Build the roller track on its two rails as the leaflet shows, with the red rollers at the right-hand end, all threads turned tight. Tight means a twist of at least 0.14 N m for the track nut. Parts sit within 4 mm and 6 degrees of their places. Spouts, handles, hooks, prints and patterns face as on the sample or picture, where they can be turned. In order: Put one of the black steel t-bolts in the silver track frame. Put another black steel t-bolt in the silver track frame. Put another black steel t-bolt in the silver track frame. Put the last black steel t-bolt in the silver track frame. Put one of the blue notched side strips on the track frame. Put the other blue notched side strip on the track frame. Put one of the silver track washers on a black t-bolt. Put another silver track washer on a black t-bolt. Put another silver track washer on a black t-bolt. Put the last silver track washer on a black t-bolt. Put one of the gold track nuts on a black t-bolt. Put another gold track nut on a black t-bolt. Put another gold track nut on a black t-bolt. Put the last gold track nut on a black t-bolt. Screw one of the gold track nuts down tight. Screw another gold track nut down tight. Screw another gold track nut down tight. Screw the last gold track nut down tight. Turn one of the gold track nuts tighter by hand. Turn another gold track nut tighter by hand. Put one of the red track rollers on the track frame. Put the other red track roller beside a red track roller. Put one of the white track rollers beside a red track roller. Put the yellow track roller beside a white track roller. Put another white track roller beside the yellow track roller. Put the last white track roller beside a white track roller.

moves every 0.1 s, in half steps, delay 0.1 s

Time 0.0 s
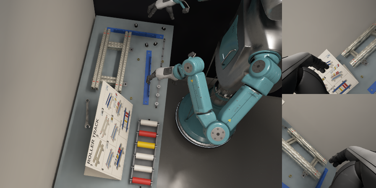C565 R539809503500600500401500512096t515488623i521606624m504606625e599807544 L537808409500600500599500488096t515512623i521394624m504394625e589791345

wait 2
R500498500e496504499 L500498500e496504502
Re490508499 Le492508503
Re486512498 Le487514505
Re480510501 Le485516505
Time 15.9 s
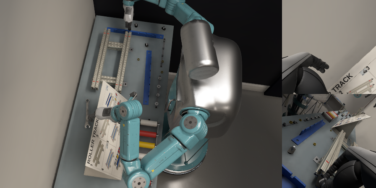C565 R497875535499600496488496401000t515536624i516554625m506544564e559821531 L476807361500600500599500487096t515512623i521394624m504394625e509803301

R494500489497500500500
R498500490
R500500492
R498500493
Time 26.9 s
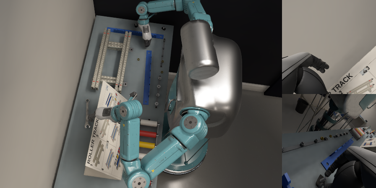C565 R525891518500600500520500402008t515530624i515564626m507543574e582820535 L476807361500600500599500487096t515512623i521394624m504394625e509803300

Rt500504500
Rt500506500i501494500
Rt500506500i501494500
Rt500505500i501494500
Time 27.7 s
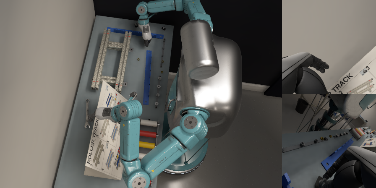C565 R525891518500600500520500402000t515536625i516554626m507543574e582820535 L476807361500600500599500487096t515512623i521394624m504394625e509803300

R499496501500502500500m500500497
R493478504500504500500m500500497
R482456511500506500500m500500497
R461436527499512499500i502489496m500500497
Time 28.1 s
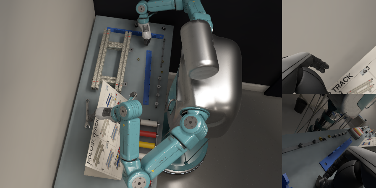C565 R524888519500600500518500402000t515538624i517555626m507544570e582819535 L476807361500600500599500487096t515512623i521394624m504394625e509803300

R441426540497520500500
R430424546497524500500t502510497m500500497
R428428548497524500500
R430460549500524500500m500500497
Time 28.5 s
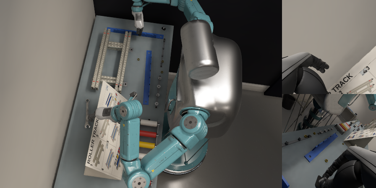C565 R511872527500600498504498400000t515537624i517554626m507544566e575817536 L476807361500600500599500487096t515512623i521394624m504394625e509803300

R432500546500524500500
R449526534500518500500
R470534521500510500500m500501498
R486526509
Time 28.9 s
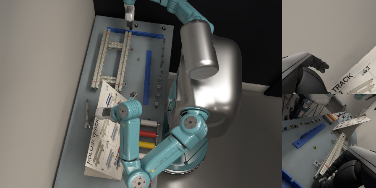C565 R499872535500600497489497401000t515537624i517554626m507544564e562819533 L476807361500600500599500487096t515512623i521394624m504394625e509803301

R496510504501502501500
R500502500
hold
R499500499
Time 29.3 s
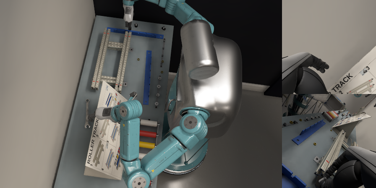C565 R498874536500600497487497401000t515537624i517554626m507545563e559820531 L476807361500600500599500487096t515512623i521394624m504394625e509803301

R494500495493496502500
R490500490487494502500
R491500489490496502500
R497500489
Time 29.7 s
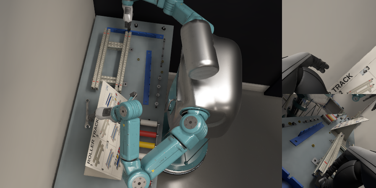C565 R496874534499600492490492401000t515537624i517554626m507545563e557820530 L476807361500600500599500487096t515512623i521394624m504394625e509803300

R501500490
R500500492
R498500493t503510497
R498502493
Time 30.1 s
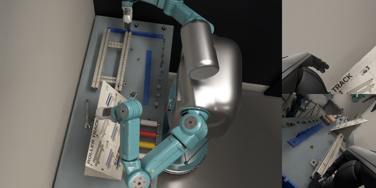C565 R496874532499600491490491401000t515537624i517554626m507545563e557821530 L476807361500600500599500487096t515512623i521394624m504394625e509803300

R500500494
hold
hold
hold
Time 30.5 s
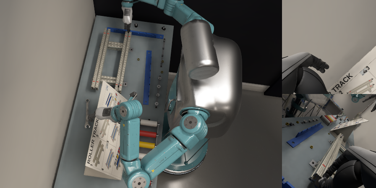C565 R496874531499600491490491401000t516537624i517554626m507545563e557821530 L476807361500600500599500487096t515512623i521394624m504394625e509803300

R500500497
R500500494
R500500494
R500500494
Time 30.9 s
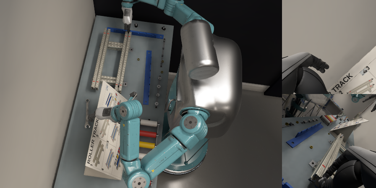C565 R496875531499600491490491401000t517537624i517554626m507545563e558821530 L476807361500600500599500487096t515512623i521394624m504394625e509803300

R500500494
R501500496
R501500496
R498500496
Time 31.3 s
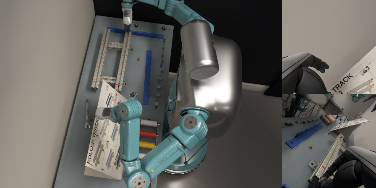C565 R496875530499600491490491401000t517537624i517554626m507545563e558822530 L476807361500600500599500487096t515512623i521394624m504394625e509803300

R498500496
R498500496
R500500497
hold
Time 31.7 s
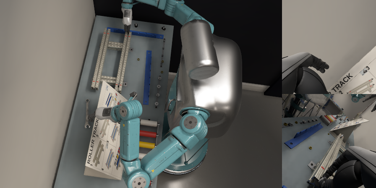C565 R496875529499600491490491401000t517537624i517554626m507545563e558822530 L476807361500600500599500487096t515512623i521394624m504394625e509803300

hold
hold
R498500482500508500500
R496500466500514500500
R496500463500514500500
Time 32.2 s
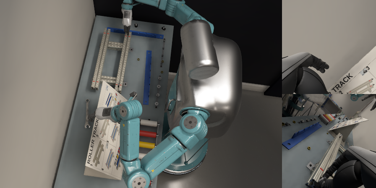C565 R495875526499600492487491401000t517537624i517554626m507545563e560822530 L476807361500600500599500487096t515512623i521394624m504394625e509803300

R497500470500512500500
R498500482
hold
hold
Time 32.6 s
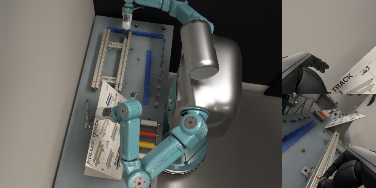C565 R495875521498600492480492402000t517537624i517554626m507545563e564824530 L476807361500600500599500487096t515512623i521394624m504394625e509803300

hold
Rt501505499i500494498
Rt499500500i500499500
Rt500499500i500501500
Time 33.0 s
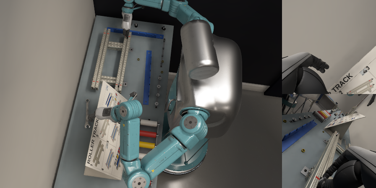C565 R495875521498600492480492402000t517537624i517554626m507545563e564824530 L476807361500600500599500487096t515512623i521394624m504394625e509803300

Rt500499500i500502500
Rt500498500i500502500
Rt500497500i500503500
Rt500493500i499507500m500499504
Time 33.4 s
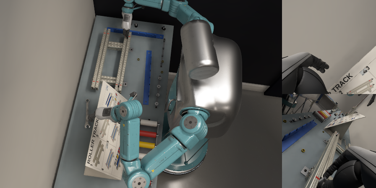C565 R495875521498600492480491402001t516535625i517557626m507545563e564824530 L476807361500600500599500487096t515512623i521394624m504394625e509803300

Rt500496499i499507499
Rm500499508
Rt499499500i499502500
Ri499500500
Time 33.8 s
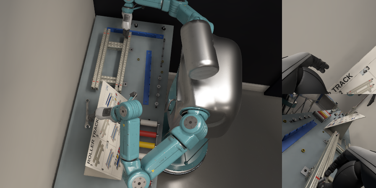C565 R495875521498600492480491402008t516530624i516564625m507543569e564824530 L476807361500600500599500487096t515512623i521394624m504394625e509803300

Rm500500502
Rm499500502
Rm499500502
Rm500500502
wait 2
R501478501m500501501
R502458504500504500500
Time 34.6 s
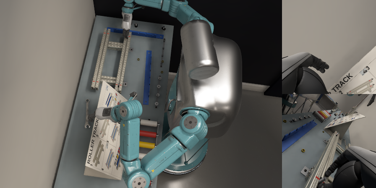C565 R495875521498600492480491402009t515529625i515564625m507543574e564824530 L476807361500600500599500487096t515512623i521394624m504394625e509803300

R505460510500522500500e530476520
R509476514501542499500
R513486518501554499500
R512494519500558500500
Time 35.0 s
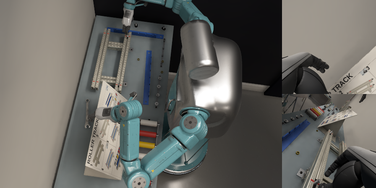C565 R496867523497600493465492407009t515529625i515564625m506544575e570820534 L476807361500600500599500487096t515512623i521394624m504394625e509803300

R511500521500560500500
R512504522500560500500
R513506521501560499500
R513508521501560499500
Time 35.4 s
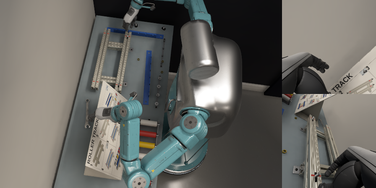C565 R498867527495600495428493431009t515529625i515564625m506544575e585813538 L476807361500600500599500487096t515512623i521394624m504394625e509803300

R513512521501560499500
R512516522501560499500
R512516522499560499500
R513516521499560499500
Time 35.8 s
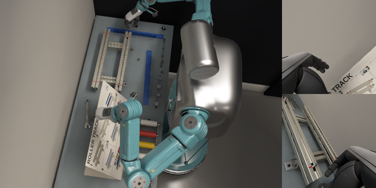C565 R501869532495600498407495463009t515529625i515564625m506544575e595806539 L476807361500600500599500487096t515512623i521394624m504394625e509803300

R513516521500562497500
R512516522500562497500e523550475
R511514524501562499500
R512514522501560499500
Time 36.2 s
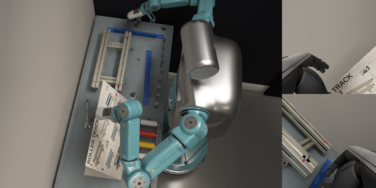C565 R503872537496600500401496512009t515529625i515564625m506544575e601813536 L476807361500600500599500487096t515512623i521394624m504394625e509803300

R512514522499560499500
R512514522499562499500
R512516522500562497500
R511516524500560497500
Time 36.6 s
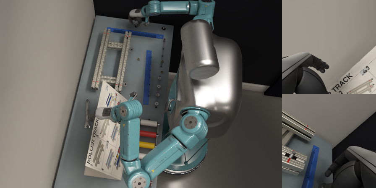C565 R506875542498600501416498554009t515529625i515564625m506544575e601825529 L476807361500600500599500487096t515512623i521394624m504394625e509803300

R512514522499560499500
R512514522499560499500
R512514522499560499500
R512516522500560497500
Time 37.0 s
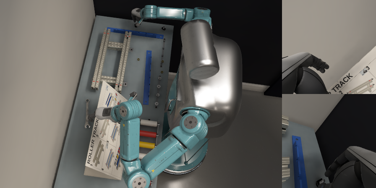C565 R509878547499600500448499585009t515529625i515564625m506544575e596834524 L476807361500600500599500487096t515512623i521394624m504394625e509803300

R512516522500558497500e458528483
R511514521500554500500e461522486
R506508511500534500500
hold
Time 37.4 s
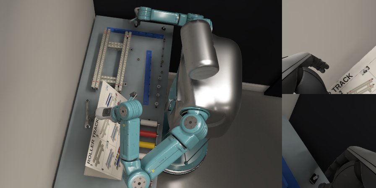C565 R511882551500600500488500599009t515529625i515564625m506544575e587841520 L476807361500600500599500487096t515512623i521394624m504394625e509803300

R500500500500502500500
hold
R499502501
R493514507
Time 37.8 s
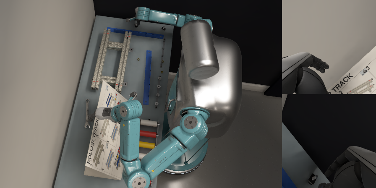C565 R511882552500600500494500600009t515529625i515564625m506544575e586841519 L476807361500600500599500487096t515512623i521394624m504394625e509803300

R486526512
R486528512
R489526509
R494526503
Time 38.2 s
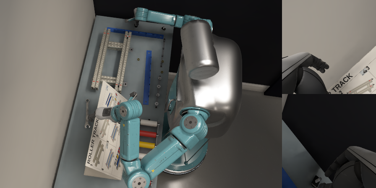C565 R509886554500600500494500600009t515529625i515564625m506544575e584842518 L476807361500600500599500487096t515512623i521394624m504394625e509803300

R497522500
R500514500
hold
hold
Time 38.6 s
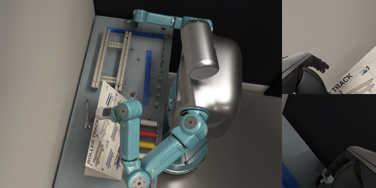C565 R508891554500600500494500600009t515529625i515564625m506544575e583843517 L476807361500600500599500487096t515512623i521394624m504394625e509803300

hold
Rt500506500i500495500
hold
Ri501495500
Rt500505500i501494500
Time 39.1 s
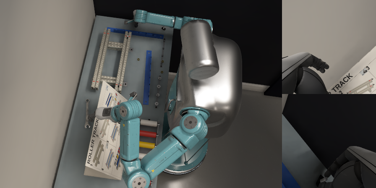C565 R508891554500600500494500600006t515532625i515561626m506544575e583843517 L476807361500600500599500487096t515512623i521394624m504394625e509803300

Rt500505500
Rt500505500i501494500
Rt500503499i500497499
Rt501506497i501493497m500500498
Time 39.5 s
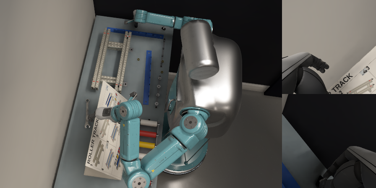C565 R508891554500600500494500600000t515537625i516556626m506544575e583843517 L476807361500600500599500487096t515512623i521394624m504394625e509803300

Rt501510496i502489495m500500497
Rt501511496m500500497
R491490497m500500497
R479470494500502500500t501509497i501492497m500500497
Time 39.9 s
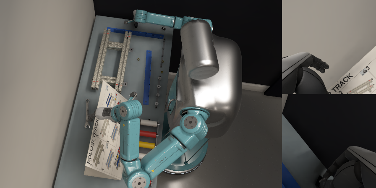C565 R508891554500600500494500600000t515537624i517555625m506544572e583843517 L476807361500600500599500487096t515512623i521394624m504394625e509803300

R453458486503506500500t500506498i500495498m500500497
R421456476503510500500t500504499i500496499m500500497
R400458470503514500500m500500497
R390458466504514498500t501505499i501494498
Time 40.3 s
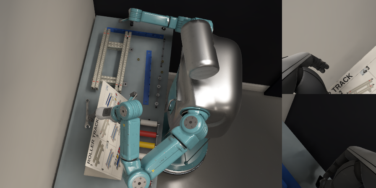C565 R499883551500600501498499600000t515538624i516556625m507544568e572843516 L476807361500600500599500487096t515512623i521394624m504394625e509803301

R391462464504514498500t501506498i501493498
R394466467504512501500t501508498i501492498m500500498
R408478472504510501500t501509497i501492497m500501498
R428492477503508500500t502510497i502490496m500501498
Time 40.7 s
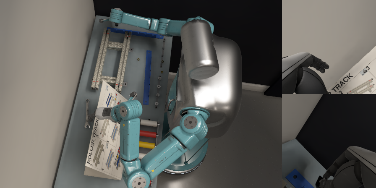C565 R476875544501600504508496600000t515537624i516555626m507544566e546839508 L476807361500600500599500487096t515512623i521394624m504394625e509803301

R456500486501506501500i502489496m500501498
R481502494i502490496
R497500500t501509497i501492497
Rt500506498i500495498
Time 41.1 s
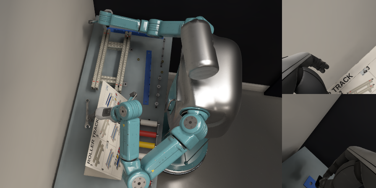C565 R465874540501600505513495599000t516537624i516555625m507545564e534834502 L476807361500600500599500487096t515512623i521394624m504394625e509803301

R500500500t500505499i500496499m500499501
R500502494503502500500t500504499m500499502
R501500487506504500500m500499503
R499500483506504500500
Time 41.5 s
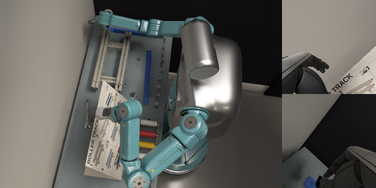C565 R465874540501600506513494599000t515537624i516556626m507545564e534834502 L476807361500600500599500487096t515512623i521394624m504394625e509803300

R499500486
R498500490
R500500492e500496503
R500500492e500496503
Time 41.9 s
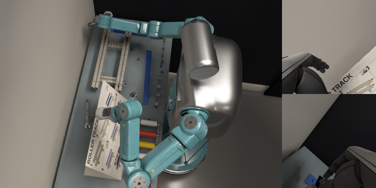C565 R465874537501600509515491599000t515537624i516556626m507544566e534835500 L476807361500600500599500487096t515512623i521394624m504394625e509803300

R498500493e499500499
R498502493
R498500496
hold
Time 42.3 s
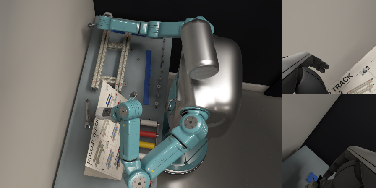C565 R465875536501600509515491599000t515537624i516556626m507544566e534835500 L476807361500600500599500487096t515512623i521394624m504394625e509803300

hold
hold
R500500497
R500500494
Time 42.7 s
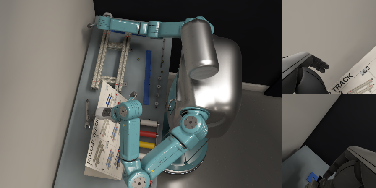C565 R465875535501600508515492599000t515537624i516556626m507544566e534835500 L476807361500600500599500487096t515512623i521394624m504394625e509803300

R498502493
hold
R498500496
R501500496
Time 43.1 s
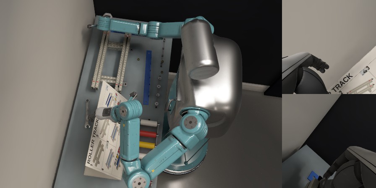C565 R465875534501600508515491599000t515537624i516556626m507544566e534835500 L476807361500600500599500487096t515512623i521394624m504394625e509803300

R500500494
hold
R498500496
R498500496
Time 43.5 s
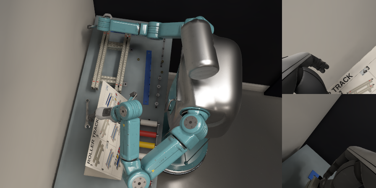C565 R465875533501600508515492599000t515537624i516556626m507544566e534835499 L476807361500600500599500487096t515512623i521394624m504394625e509803300

R500500497
hold
hold
R498502487
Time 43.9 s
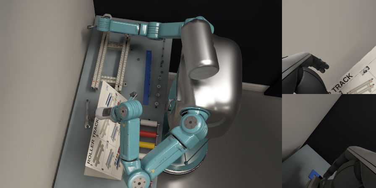C565 R465875533501600508515492599000t515537624i516556626m507544566e534836499 L476807361500600500599500487096t515512623i521394624m504394625e509803300

R498500476
R496500469
R495500470
R495500476
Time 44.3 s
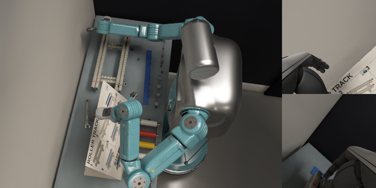C565 R464875529501600508515492599000t515537624i516556626m507544566e533836497 L476807361500600500599500487096t515512623i521394624m504394625e509803300

R497500483
R500500492
hold
hold
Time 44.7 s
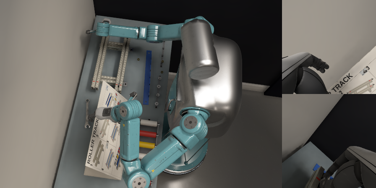C565 R464875525501600508515491599000t515537624i516556626m507544566e533837495 L476807361500600500599500487096t515512623i521394624m504394625e509803300

hold
Rt500502499i500497499
Rt500499500i500499500
Ri500501500
Rt500499500i500502500
